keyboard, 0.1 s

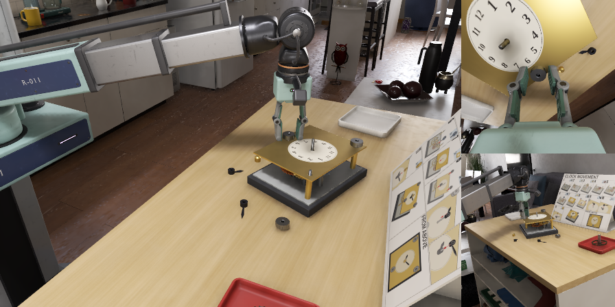R 125 389 772, 0 100 0, -100 0 -5, 34. Base. Camera 489, -1 50 87, 100 1 0

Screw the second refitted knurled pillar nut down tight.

> q13
